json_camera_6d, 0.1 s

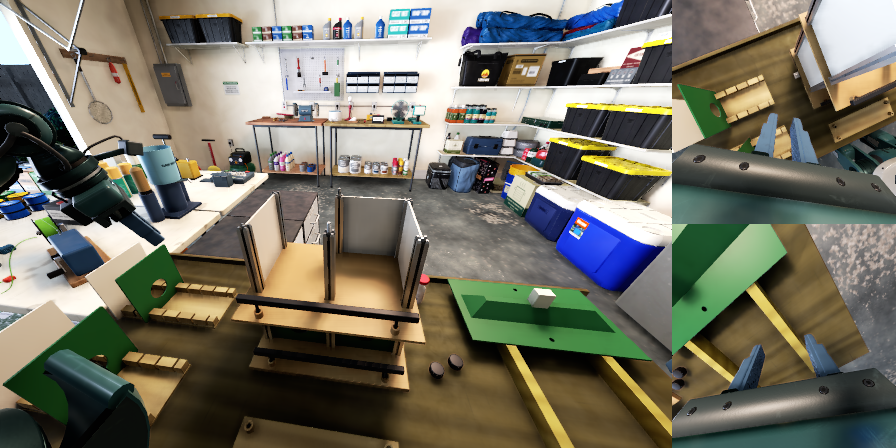R 625 258 376, 0 86 51, 86 26 -44, 57. L -346 21 423, 25 67 70, 73 35 -59, 20. Base. Head 19 31. Camera 569, 0 -86 -51
{"right": {"position": [0.625, 0.258, 0.376], "rotation": [0.512, -0.436, 0.740, 0.859, 0.261, -0.440], "gripper": 0.057}, "left": {"position": [-0.346, 0.021, 0.423], "rotation": [0.637, -0.661, 0.396, 0.728, 0.347, -0.592], "gripper": 0.020}, "base": [0.000, 0.000, 0.000], "head": [0.337, 0.534]}

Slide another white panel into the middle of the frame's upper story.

{"right": {"position": [0.625, 0.258, 0.377], "rotation": [0.512, -0.436, 0.740, 0.859, 0.260, -0.441], "gripper": 0.057}, "left": {"position": [-0.395, 0.046, 0.421], "rotation": [0.553, -0.717, 0.424, 0.795, 0.304, -0.525], "gripper": 0.020}, "base": [0.000, 0.000, 0.000], "head": [0.337, 0.534]}
